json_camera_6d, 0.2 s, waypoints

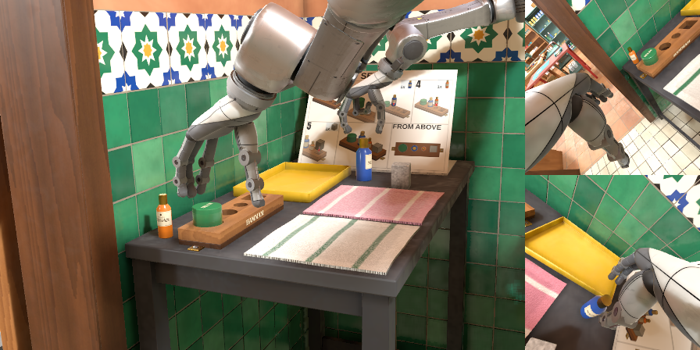R 255 -119 1526, 4 98 22, -90 -6 44, 63, tips 12 11 134, 26 91 135, 7 91 135, -11 44 71. L -50 23 854, 4 98 22, 79 10 -60, 104, tips 9 10 133, 25 -112 135, 6 -113 135, -11 -113 131. Base. Camera 1186, -4 -97 -22
{"right": {"position": [0.255, -0.119, 1.526], "rotation": [-0.442, 0.213, -0.872, -0.896, -0.063, 0.439], "gripper": 0.063, "thumb": [0.012, 0.011, 0.134], "index": [0.026, 0.091, 0.135], "middle": [0.007, 0.091, 0.135], "ring": [-0.011, 0.044, 0.071]}, "left": {"position": [-0.050, 0.023, 0.854], "rotation": [0.611, -0.196, 0.767, 0.791, 0.102, -0.604], "gripper": 0.104, "thumb": [0.009, 0.010, 0.133], "index": [0.025, -0.112, 0.135], "middle": [0.006, -0.113, 0.135], "ring": [-0.011, -0.113, 0.131]}, "base": [0.000, 0.000, 0.000]}

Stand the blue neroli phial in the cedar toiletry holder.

{"right": {"position": [0.260, -0.121, 1.532], "rotation": [-0.442, 0.213, -0.871, -0.896, -0.061, 0.440], "gripper": 0.064, "thumb": [0.012, 0.011, 0.134], "index": [0.026, 0.090, 0.135], "middle": [0.007, 0.090, 0.135], "ring": [-0.011, 0.043, 0.070]}, "left": {"position": [-0.050, 0.024, 0.854], "rotation": [0.611, -0.196, 0.767, 0.791, 0.101, -0.604], "gripper": 0.104, "thumb": [0.009, 0.010, 0.133], "index": [0.025, -0.112, 0.135], "middle": [0.006, -0.113, 0.135], "ring": [-0.011, -0.113, 0.131]}, "base": [0.000, 0.000, 0.000]}
